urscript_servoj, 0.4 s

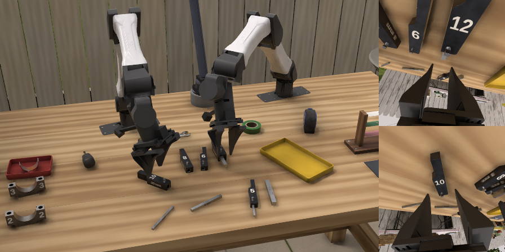R joints -8 10 109 44 73 -42, 409 -326 53, 32 26 -91, -60 80 1, 51. L joints 54 43 65 45 111 42, 405 -108 47, 54 -12 -83, 13 99 -6, 34. Camera 1518 -643 840, -81 31 -50, 37 93 -2
servoj([-0.1388, 0.1734, 1.9081, 0.7635, 1.2680, -0.7391]) # right
rq_move(82) # right
servoj([0.9339, 0.7534, 1.1306, 0.7887, 1.9413, 0.7290]) # left
rq_move(139) # left

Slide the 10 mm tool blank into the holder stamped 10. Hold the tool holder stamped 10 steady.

servoj([-0.1388, 0.1783, 1.9296, 0.7208, 1.2733, -0.7392]) # right
servoj([0.9337, 0.7531, 1.1612, 0.7442, 1.9424, 0.7322]) # left
